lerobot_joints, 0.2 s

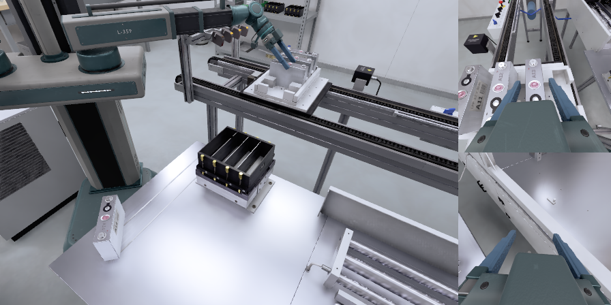R joints 0 21 21 0 -45 0, 659 -167 260, 70 0 -71, 1 -100 0, 80. L joints 103 83 99 44 -65 -66, 44 870 272, 51 55 -66, 73 -68 0, 60. Torso joints 655. Camera 983 409 690, -73 17 -67, 21 98 2
{"right_j1.pos": -0.1, "right_j2.pos": 20.8, "right_j3.pos": 20.8, "right_j4.pos": 0.3, "right_j5.pos": -45.3, "right_j6.pos": -0.4, "right_grip.pos": 100, "left_j1.pos": 102.8, "left_j2.pos": 83.0, "left_j3.pos": 98.7, "left_j4.pos": 43.6, "left_j5.pos": -64.9, "left_j6.pos": -66.0, "left_grip.pos": 75, "t1.pos": 654.7}

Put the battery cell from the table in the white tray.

{"right_j1.pos": -0.1, "right_j2.pos": 20.8, "right_j3.pos": 20.8, "right_j4.pos": 0.3, "right_j5.pos": -45.3, "right_j6.pos": -0.5, "right_grip.pos": 100, "left_j1.pos": 104.0, "left_j2.pos": 74.3, "left_j3.pos": 90.0, "left_j4.pos": 52.2, "left_j5.pos": -62.8, "left_j6.pos": -70.6, "left_grip.pos": 75, "t1.pos": 654.7}
